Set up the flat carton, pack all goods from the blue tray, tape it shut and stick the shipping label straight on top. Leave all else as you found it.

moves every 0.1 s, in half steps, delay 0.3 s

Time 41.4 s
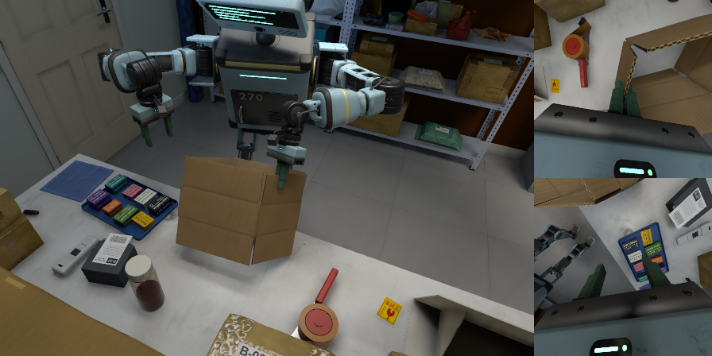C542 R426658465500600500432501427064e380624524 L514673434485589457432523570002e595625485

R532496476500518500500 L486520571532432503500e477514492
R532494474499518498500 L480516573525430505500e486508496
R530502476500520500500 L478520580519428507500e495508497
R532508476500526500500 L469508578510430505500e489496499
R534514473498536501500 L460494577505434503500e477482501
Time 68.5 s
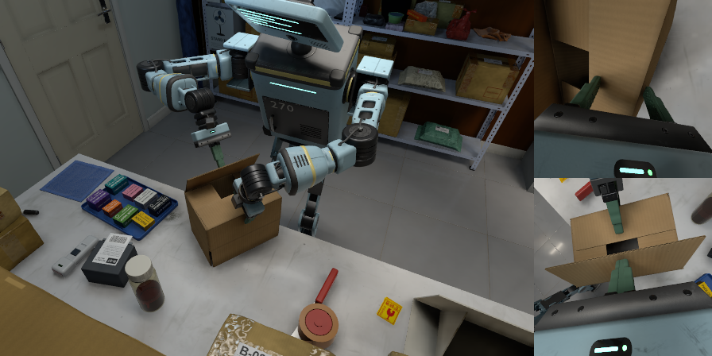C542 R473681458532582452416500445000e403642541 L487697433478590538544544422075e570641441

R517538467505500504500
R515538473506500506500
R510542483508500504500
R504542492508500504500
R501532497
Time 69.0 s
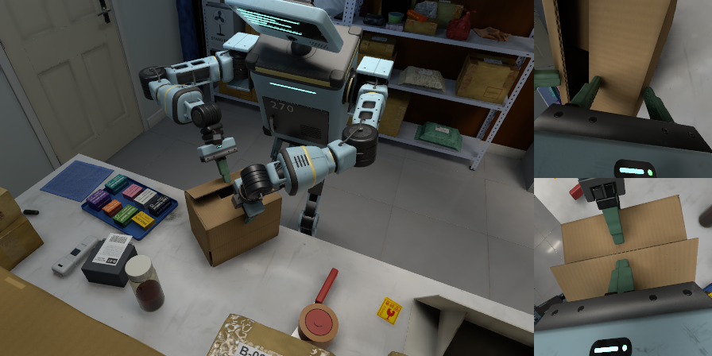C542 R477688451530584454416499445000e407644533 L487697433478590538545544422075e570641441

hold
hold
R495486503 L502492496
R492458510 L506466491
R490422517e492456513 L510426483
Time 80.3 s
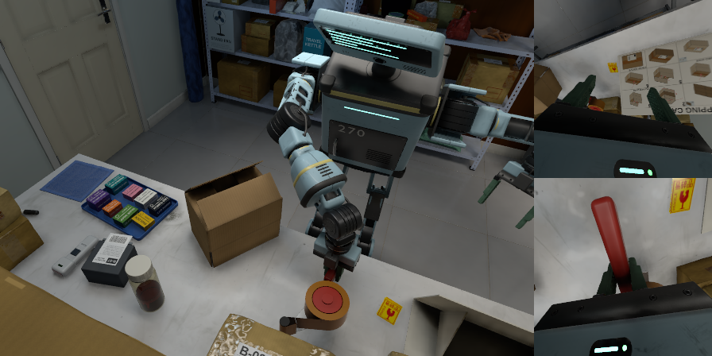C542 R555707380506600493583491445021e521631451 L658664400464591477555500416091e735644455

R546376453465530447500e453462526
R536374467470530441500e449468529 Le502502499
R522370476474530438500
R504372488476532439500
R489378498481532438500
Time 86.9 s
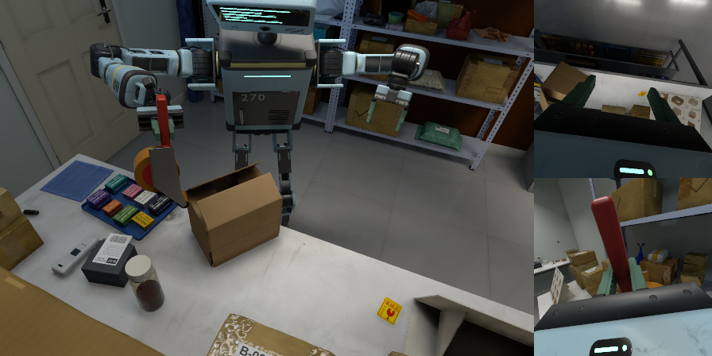C542 R447619415534488407406490467021e374620522 L607664502479591463587500451091e650644586

B499496502
hold
hold
hold
hold
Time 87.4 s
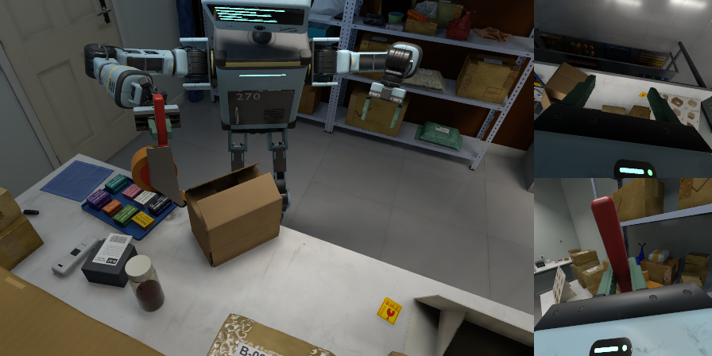C542 R445619416536488408407490465021e371620521 L603664505480591463588500452091e646644590

hold
hold
hold
hold
R500506500502498500500 L469498487500502500500
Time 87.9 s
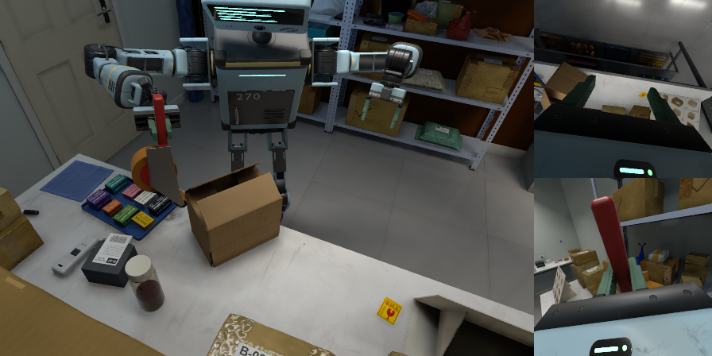C542 R445619416536488408407490465021e370620521 L603664505480591463588500452091e645644590

R498518498504496500500 L433496470500506500500
R493528495504494498500 L401494453500508500500
R493532495506492497500 L384492443500508500500
R494532497506492499500 L374492442500510500500
R494532499506492499500 L374492442500510500500e469440362
R494534497508492497500 L374494442498510500500e453440366
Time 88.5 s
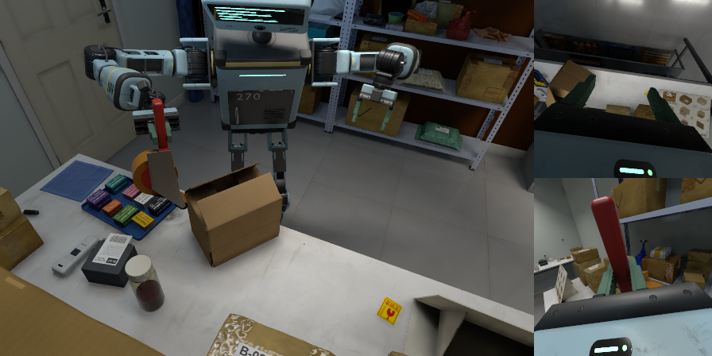C542 R445623415538490408408492462021e370622521 L591663499479591463586500449091e646638578

R496534496508490497500 L374494440498512500500
R496536496508490499500 L374498440500514502500
R494532497506492499500 L374498440500514502500
R496532498506494497500 L374502442498514500500e408472392
R496532498506494497500 L374508442498516500500e400478403
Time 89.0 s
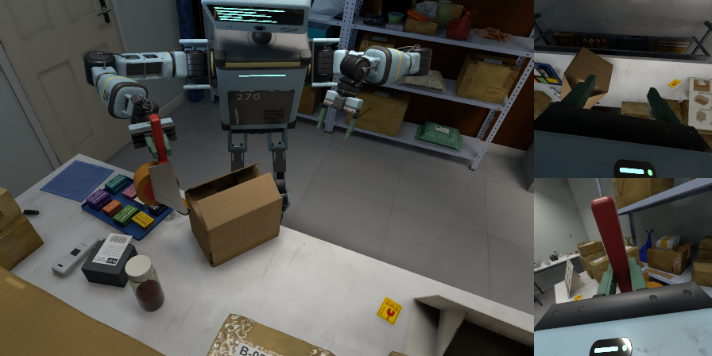C542 R443632414546496411411497454021e368627522 L557661483476591466581499441091e636623541

R496530498506492497500 L374512440498518502500e399492413
R496532498506494499500 L378522441500520502500e396506421
R498530500504496500500e498510502 L388538446498524500500e401520433
R502524502e498520500 L403554455498528500493e413534446
R504526502e500528498 L431572466498526502500e440544461
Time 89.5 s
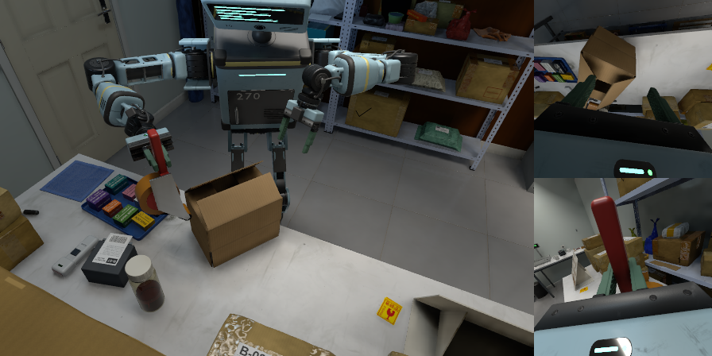C542 R442643413552501415415503448021e367634522 L519664466470591471570500429091e605618509

R502530502e500526498 L460582480500518502491
R502518504e500518500 L483574490498510500500
R504524504500498500500e500518500 L498570496498504500491
R502524504 L502560500
R502524502 L504554500500498500491
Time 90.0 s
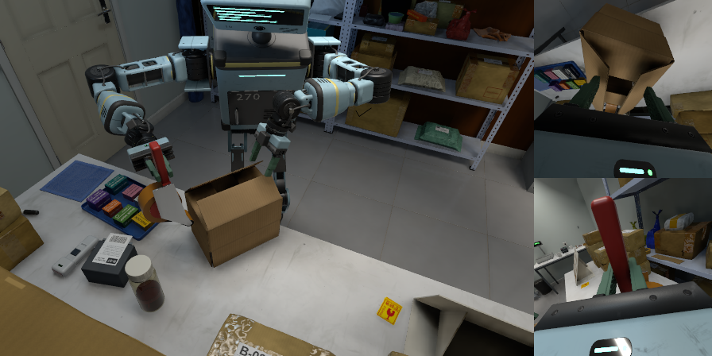C542 R442649413553501415415504447021e367639522 L500678458465591477555501417075e591626500

R502518500 L504540500
R504510500 L504526500
R509504505
R515500509 L504512500502500498500
R517500510 L504512500
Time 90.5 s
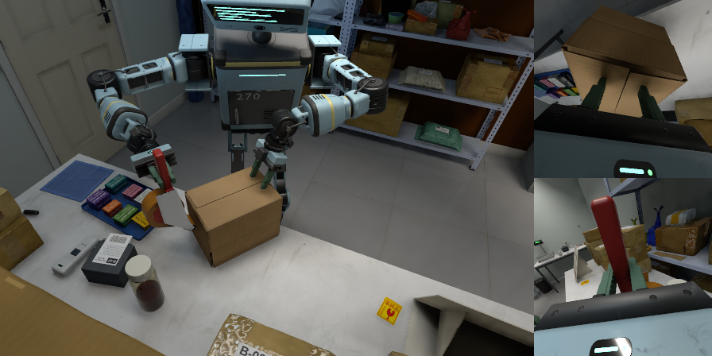C542 R443656414554502416416504446021e367644522 L499692457464590477554500416056e590633498

R517500510
R519498512
R519498510
R517498508
hold
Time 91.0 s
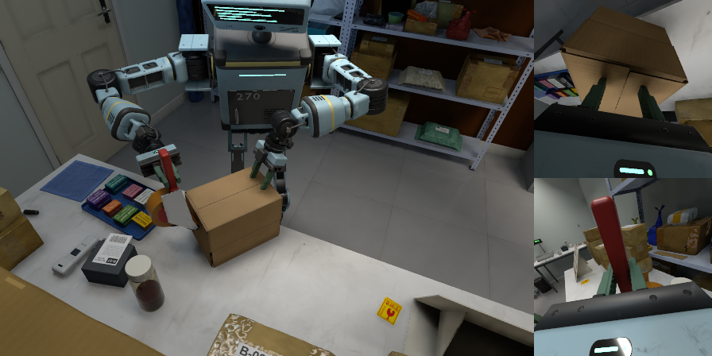C542 R446656417554501416416502446021e367642521 L499692457464590477554500416056e590634498

hold
hold
R508488501
R508478503
R508472503
R508472503
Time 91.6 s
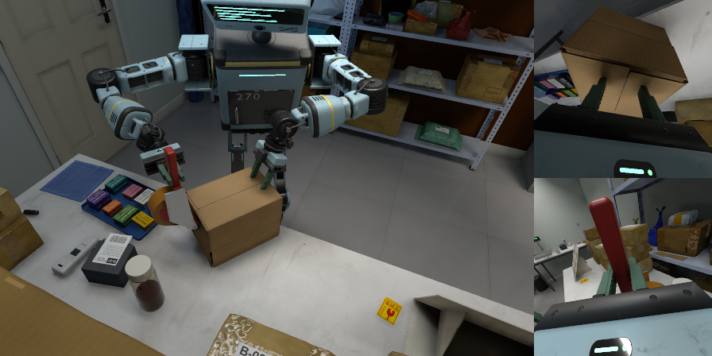C542 R447656418553501415415500447022e367642521 L499692457464590477554500416056e590634498

R508472503
R508472503
R508472503
R511470505
R515470507504496496500
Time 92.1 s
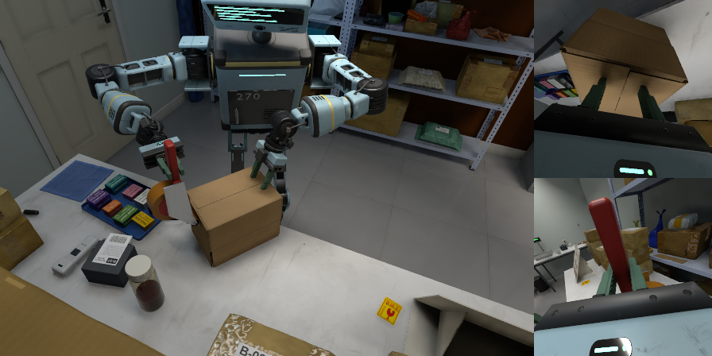C542 R448650418553502415415500447022e367638521 L499692458464591477554500416056e590634498

R519472508502496496500
R523478510500498498500
R525488514500498500500
R526492516500498502500
R526498516500498500500
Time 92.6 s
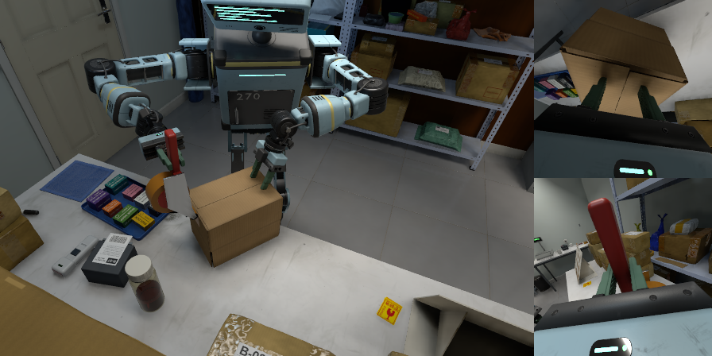C542 R450643419554501416416499446022e368633521 L499692457464591477554500416056e590634498

R519504510
hold
R500504500500500502500
hold
hold
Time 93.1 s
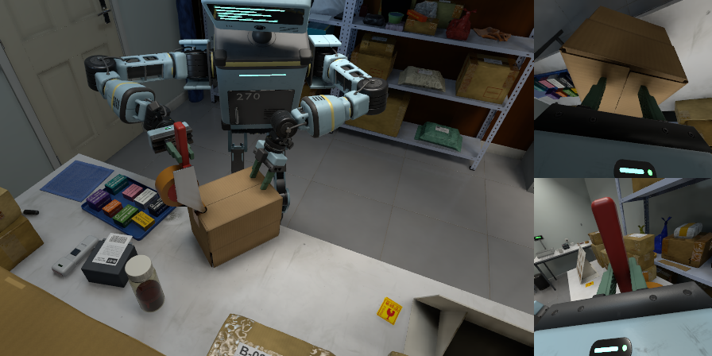C542 R455641422555501416416496445021e369630520 L499692457464590477554500416056e590634498

hold
R500502498
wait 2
R502500500
R517500510498500504500
R534500521497500506500
R543500526497500506500
R540502524497500506500
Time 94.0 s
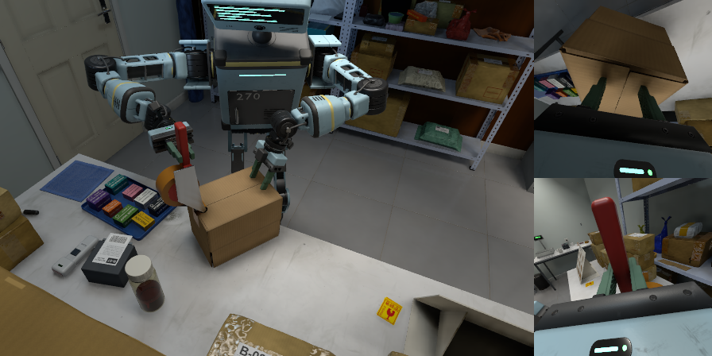C542 R456641423554501416416496446021e369630520 L499692457464590477554500416056e590634498

R540502524495500507500
R542504524497500506500
R543504526497500506500
R543506526496500504500
R543506526496500504500
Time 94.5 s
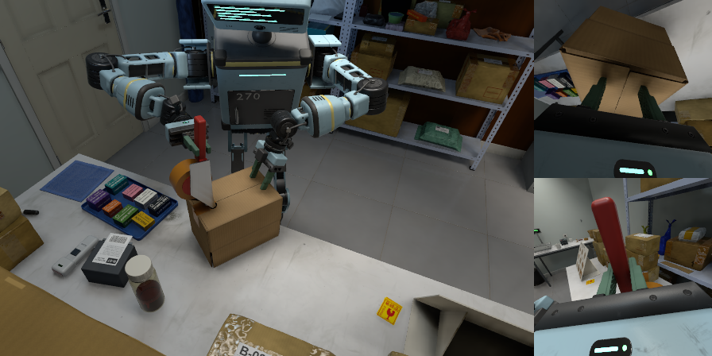C542 R466640430554501416417488446021e372626517 L499692457464590477554500416056e590634498

R542506524496500504500
R542506524498498504500
R540506524498498504500
R526506516
R511506505500500500500
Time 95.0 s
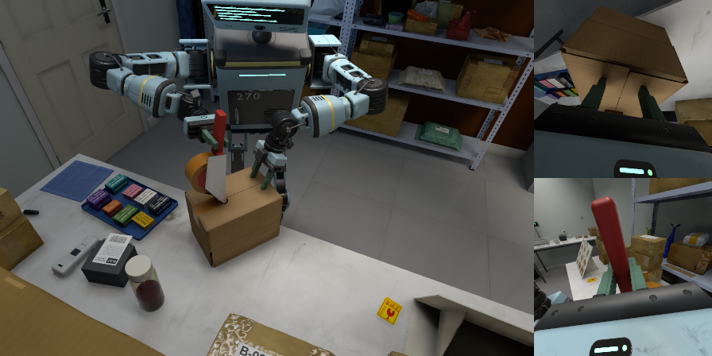C542 R477640437554501416417481447021e377623511 L499692457464590477554500416056e590634498

R500506498
hold
L504508500502500498494
L508488497
L512468495500504500493
L515464489494514503500
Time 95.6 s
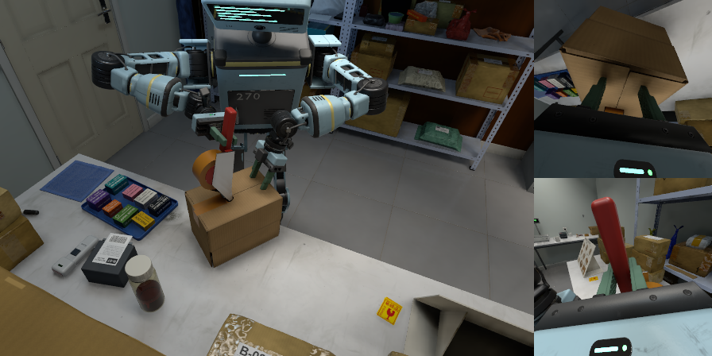C542 R482640440554501416418479447021e380621508 L499692457464590477554500416056e590634498

L515482489490526505500
L517498488488532505500
L517502488487534507500
L517502490487534507500
L517502490487534507497e523516510
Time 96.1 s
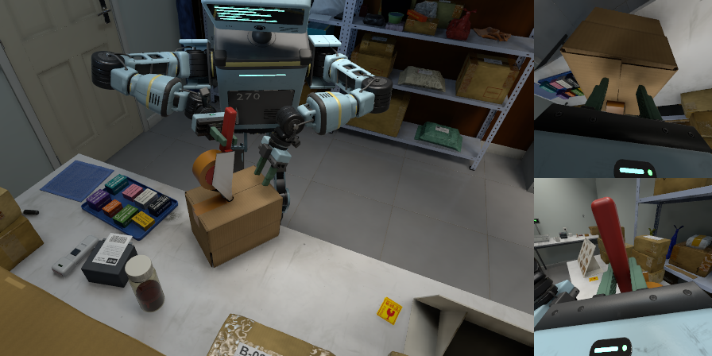C542 R482640440554501416418479447021e380621508 L502687456459589478542497409049e594633500

L517502490488534505500
L517502488486534505500
L515502491487534507500
L517502490487534507500
L517504492489536507500
